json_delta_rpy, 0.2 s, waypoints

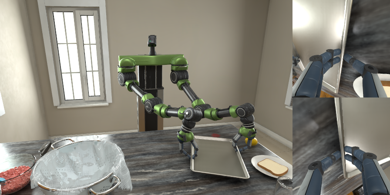R 735 85 36, 28 21 -94, 37 88 31, 6, tips 0 -8 144, 12 15 146, -12 15 146. L 717 381 38, 1 -43 -91, 35 85 -39, 5, tips 0 14 144, 12 -9 146, -12 -9 146. Camera 1602 -288 633, -95 14 -27, 15 99 -2

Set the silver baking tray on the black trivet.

{"right": {"position": {"x": 0.3, "y": 0.3, "z": 0.0}, "rotation": {"roll": -0.1, "pitch": 0.0, "yaw": 0.0}, "grip": 0.10, "thumb": {"thumb_x": 0.0, "thumb_y": -4.0, "thumb_z": 0.1}, "index": {"index_x": 0.0, "index_y": 3.8, "index_z": 0.0}, "middle": {"middle_x": 0.0, "middle_y": 3.8, "middle_z": 0.0}}, "left": {"position": {"x": 0.3, "y": -0.4, "z": -0.4}, "grip": 0.09, "thumb": {"thumb_x": 0.0, "thumb_y": 3.9, "thumb_z": 0.0}, "index": {"index_x": 0.0, "index_y": -3.9, "index_z": 0.0}, "middle": {"middle_x": 0.0, "middle_y": -3.9, "middle_z": 0.0}}}
